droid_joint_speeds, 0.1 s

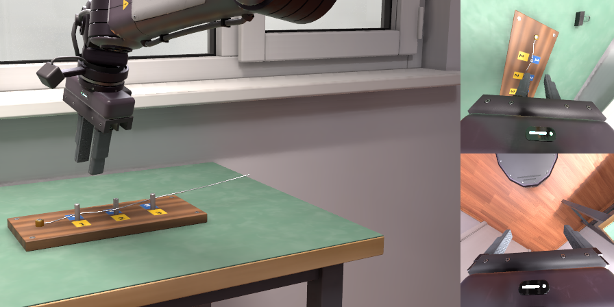R joints 4 -4 -43 93 0 -99 43, 371 57 959, 0 0 -100, 0 100 0, 110. L joints 9 31 51 54 -23 -64 -63, 363 735 924, 16 27 -95, 48 82 31, 29. Torso joints 930. Camera -555 250 1154, 94 27 -21, 28 -96 0

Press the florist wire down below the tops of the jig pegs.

[0.00, 0.00, -0.01, -0.01, 0.00, 0.00, 0.00, 0.00, 0.02, -0.05, 0.11, 0.24, -0.13, -0.24, 0.06, 0.37, 0.000]
